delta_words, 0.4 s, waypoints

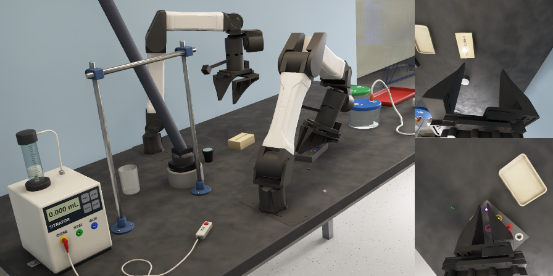R 211 539 1384, -45 88 -14, -29 1 96, 14. L 17 423 1610, -3 100 -1, -59 -1 81, 75. Camera 573, -4 32 95, 99 11 0

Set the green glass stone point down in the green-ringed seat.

R right 3 up 13 near 17 tipaway 6 ccw 22 tipright 5 close 1 L right 1 up 1 near 1 tipaway 0
